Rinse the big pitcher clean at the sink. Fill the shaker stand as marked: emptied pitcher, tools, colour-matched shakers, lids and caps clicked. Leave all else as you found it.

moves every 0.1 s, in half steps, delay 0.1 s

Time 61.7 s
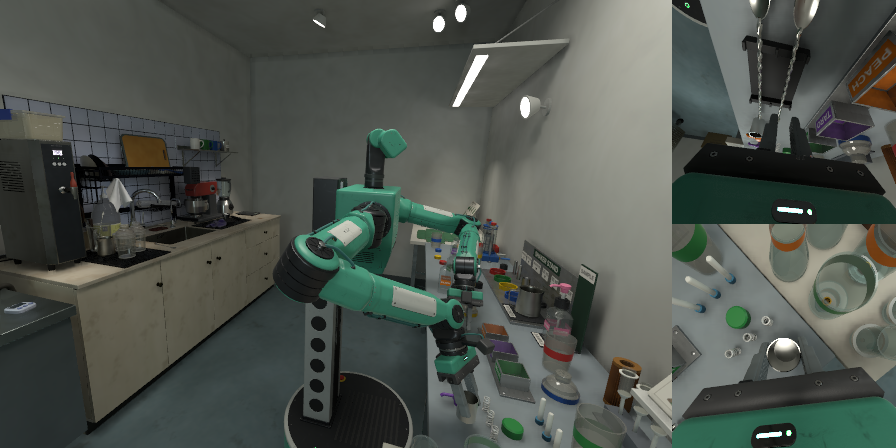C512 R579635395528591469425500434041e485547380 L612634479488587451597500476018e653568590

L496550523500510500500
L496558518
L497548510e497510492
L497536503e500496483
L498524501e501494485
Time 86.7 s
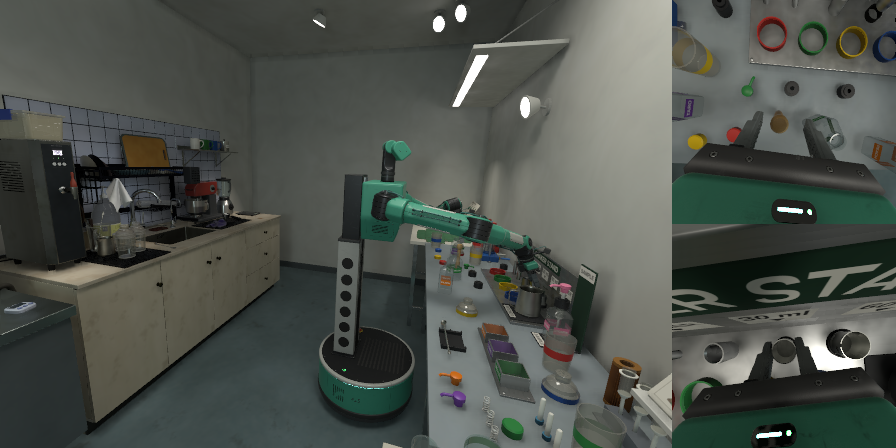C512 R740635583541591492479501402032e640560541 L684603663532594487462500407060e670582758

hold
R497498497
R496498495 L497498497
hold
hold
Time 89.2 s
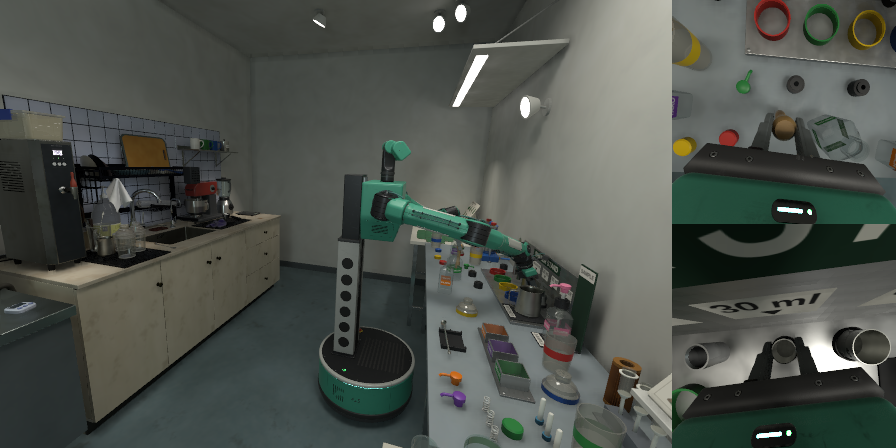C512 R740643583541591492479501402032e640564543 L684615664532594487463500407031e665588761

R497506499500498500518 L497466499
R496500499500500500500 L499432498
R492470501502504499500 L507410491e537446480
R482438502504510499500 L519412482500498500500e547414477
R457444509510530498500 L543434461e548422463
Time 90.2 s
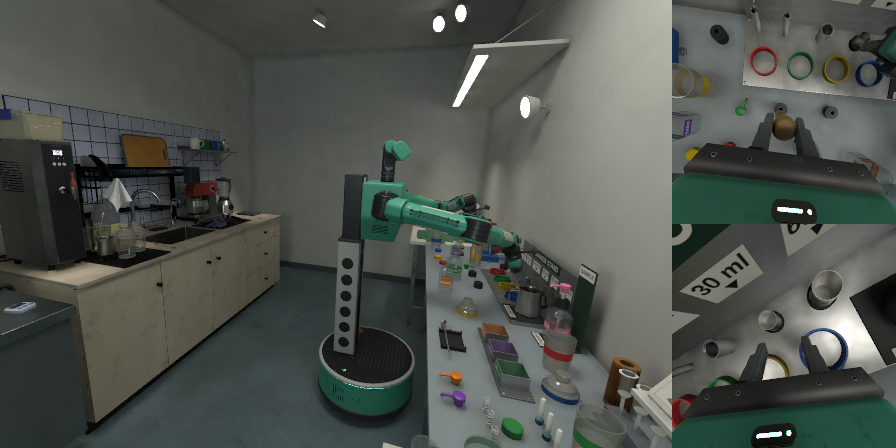C512 R724634584537592486439513422049e634559532 L700595651531594488465500406031e679571745

R423500452517570494500 L569496439499496498500
R424500449517568494500 L570500441
R424500443516568492500 L570500441501498497500
R426500442514570493500 L570500441501498497500
R427500439514570493500 L570500441499496498500
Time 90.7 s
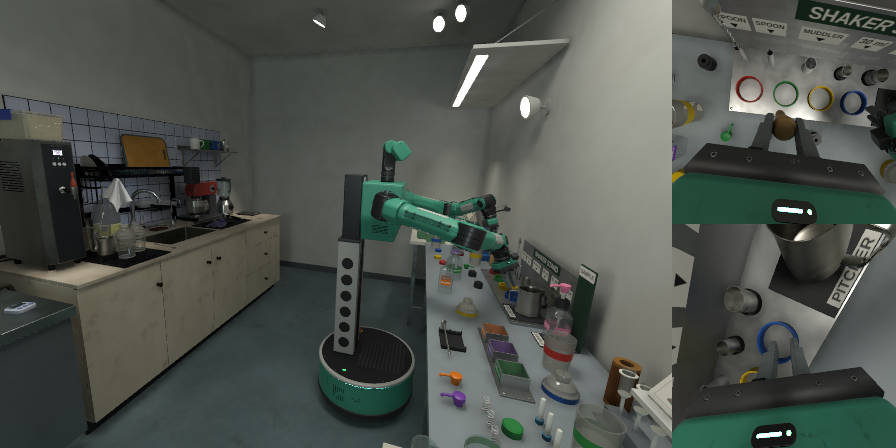C512 R704634571532592478407526475018e622563518 L719594635532594489468500405031e685569728

R428500441514570491500 L572500442
R425500440513570489500 L571500442499496498500e508480423
R426498442513568489500 L569500443
R425498440510570488500 L569498443499498498500
R428500441508570486500 L564500447499498498500
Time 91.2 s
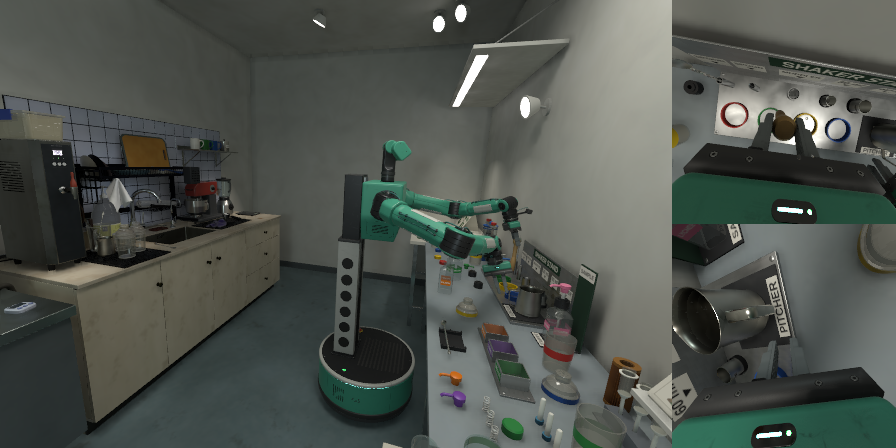C512 R685634555524593472414534538018e605566506 L738594619532594490471500404031e687564709

R428498441508568486500 L553500457
R426498442508568486500e433496469 L538500469499498498500
R426498442505570485500 L525500480
R428498443505570483500 L516498490
R428498443503568484500 L509500497
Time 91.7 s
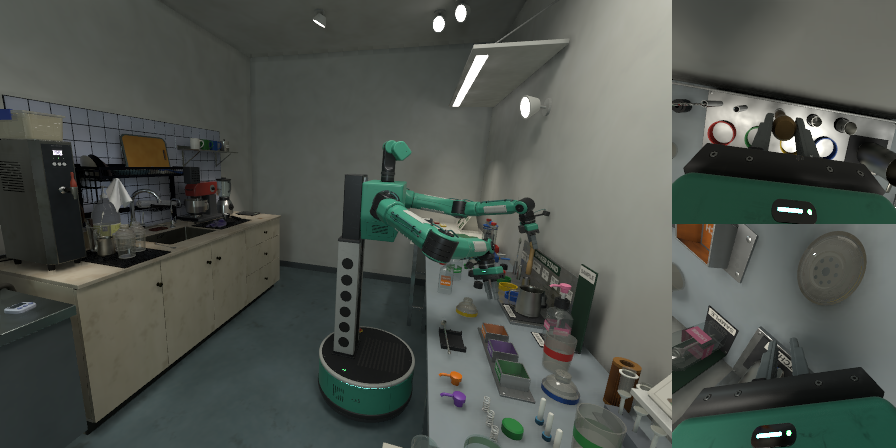C512 R666634539516593466458537583018e587566498 L751594608533594491472500404031e686560693

R426498442502568482500
R426496442502570482500
R426498442501568480500
R428498441499568479500 L499498503
R426498442497568480500
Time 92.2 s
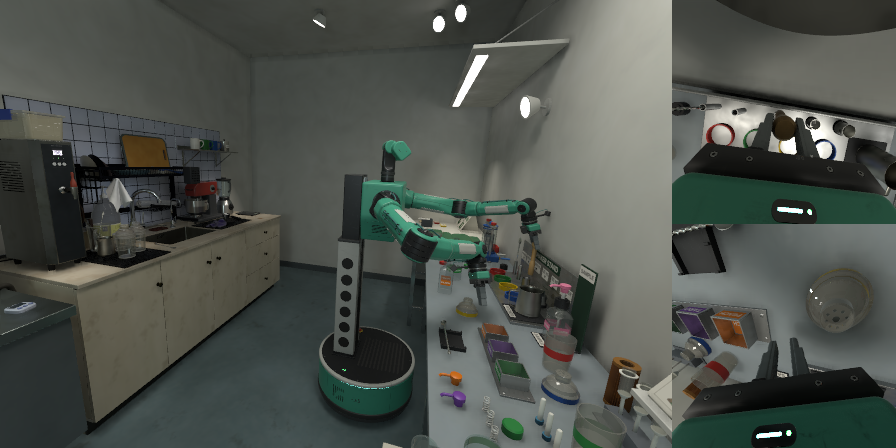C512 R647634523508592461521536591018e567565493 L752594607533594490472500404031e686560691

R428496443497568480500
R426496444496568478500
R426496442496566476500
R426498442494566477500
R426498442494568477500
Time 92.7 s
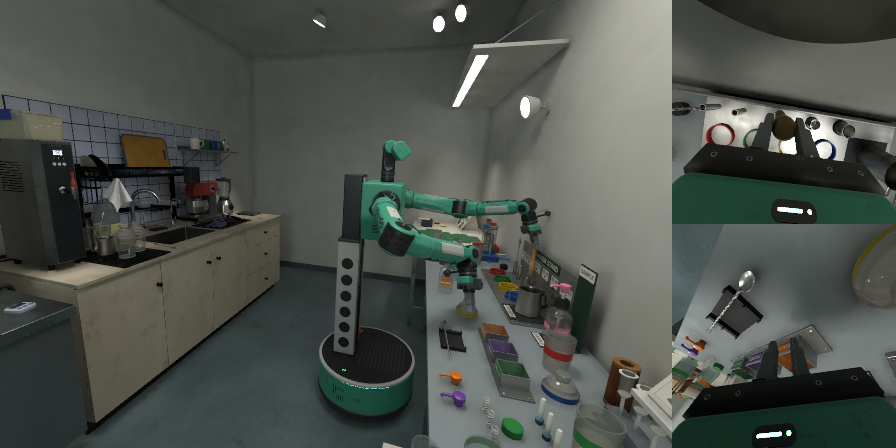C512 R628634507501590456576528559018e547559491 L752594607533594490472500404031e686560691

R428496441491566476500
R428496443491566476500
R429498445492564477500
R438498452493556481500
R448498463494546483500
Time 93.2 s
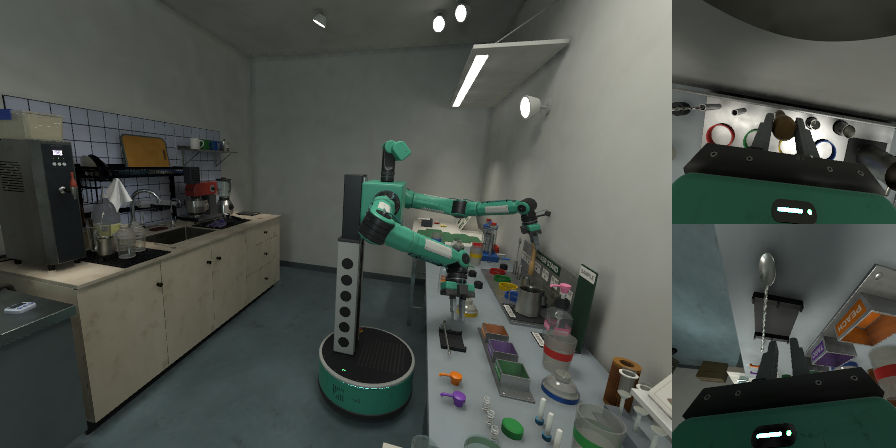C512 R610634491492588452599511503018e531550493 L752594607533594490472500404031e686560691

R463498475495534487500
R475498484497522492500
R486500492499512496500
R495502498499506498500
hold
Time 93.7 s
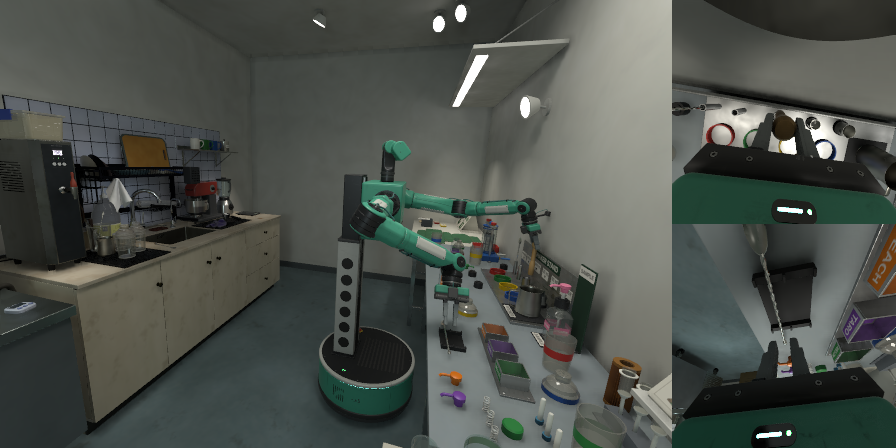C512 R601634484487587452597500475018e525545494 L752594607533594490472500404031e686560691

hold
hold
hold
R499498504
R500498506 L498498505
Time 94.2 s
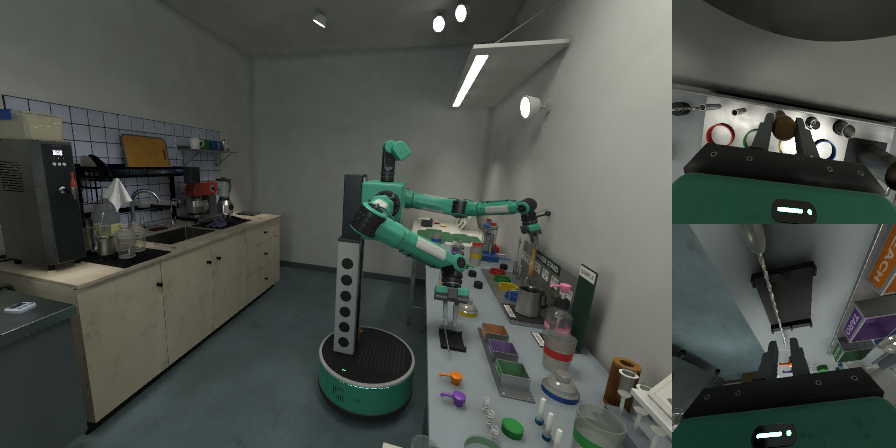C512 R601634484487587452597500474018e525545494 L752594607533594490472500404031e686560691

R500496506 L498498507
hold
hold
hold
R497524510 L483508506
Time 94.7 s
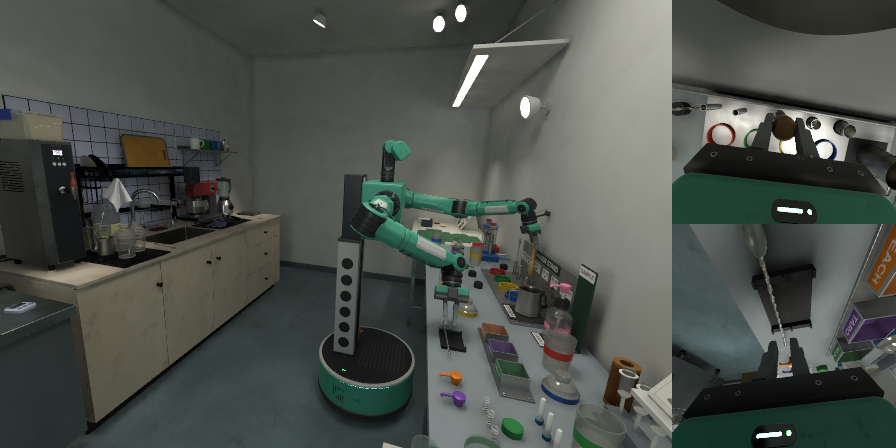C512 R601634485487587452597500474018e525546494 L752594607533594490472500404031e686560691

R494548517 L472518510
R495554515 L478526510
R498544507 L491524505
R499538503 L496534501e497512499
R496530501 L497540503
